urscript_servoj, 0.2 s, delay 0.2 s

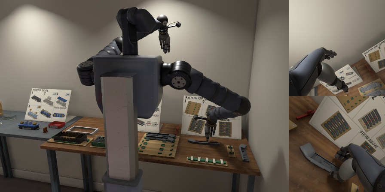R joints 26 61 -58 89 34 -33 43, 514 -379 48, 0 0 -100, 100 4 0, 44, tips 15 17 124, 21 77 125, 4 76 125, -13 77 122, -28 79 109. L joints 112 -6 -70 52 64 -97 54, 614 -82 616, 0 0 -100, -100 0 0, 96, tips 15 12 123, 21 -106 124, 4 -106 125, -13 -107 122, -28 -104 102. Torso joints 841. Base. Camera -929 -317 705, 94 24 -25, 25 -97 -2
servoj([0.4527, 1.0569, -1.0061, 1.5519, 0.5985, -0.5707, 0.7476]) # right
rq_move(137) # right
set_thumb([0.015, 0.017, 0.124]) # right
set_index([0.021, 0.077, 0.125]) # right
set_middle([0.004, 0.076, 0.125]) # right
set_ring([-0.013, 0.077, 0.122]) # right
set_little([-0.028, 0.079, 0.109]) # right
servoj([1.9507, -0.1059, -1.2144, 0.9075, 1.1236, -1.6969, 0.9367]) # left
rq_move(0) # left
set_thumb([0.015, 0.012, 0.123]) # left
set_index([0.021, -0.106, 0.124]) # left
set_middle([0.004, -0.106, 0.125]) # left
set_ring([-0.013, -0.107, 0.122]) # left
set_little([-0.028, -0.104, 0.102]) # left
set_torso([0.841])
set_base([0.000, 0.000, 0.0000])

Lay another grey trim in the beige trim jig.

servoj([0.4080, 1.0051, -0.9967, 1.4897, 0.5293, -0.5313, 0.7798]) # right
rq_move(127) # right
set_thumb([0.015, 0.015, 0.124]) # right
set_index([0.021, 0.079, 0.125]) # right
set_middle([0.004, 0.078, 0.125]) # right
set_ring([-0.013, 0.079, 0.122]) # right
set_little([-0.028, 0.081, 0.109]) # right
set_base([0.000, 0.000, -0.0004])
